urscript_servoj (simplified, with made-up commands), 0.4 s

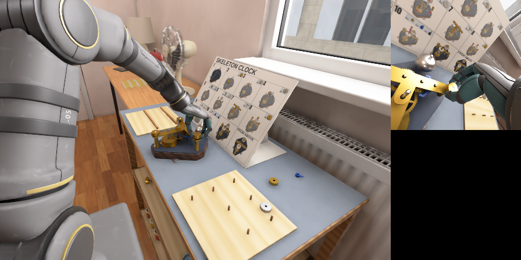R joints -61 25 -14 97 -37 53 95, 431 293 91, -1 1 -100, 91 -42 -1, 18, tips 14 23 104, 21 52 106, 5 54 105. Torso joints 450. Base. Camera 158 -196 428, 41 76 -50, 88 -47 1
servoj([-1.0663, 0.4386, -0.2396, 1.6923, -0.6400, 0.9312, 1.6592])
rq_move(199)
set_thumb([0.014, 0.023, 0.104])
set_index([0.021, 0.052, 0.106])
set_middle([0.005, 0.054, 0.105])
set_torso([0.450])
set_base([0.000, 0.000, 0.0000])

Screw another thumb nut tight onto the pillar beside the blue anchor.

servoj([-1.0500, 0.7866, -0.3007, 1.1569, -0.3445, 1.5612, 2.1389])
rq_move(246)
set_thumb([0.013, 0.032, 0.101])
set_index([0.019, 0.043, 0.103])
set_middle([0.005, 0.049, 0.103])
set_base([0.000, 0.000, 0.0001])
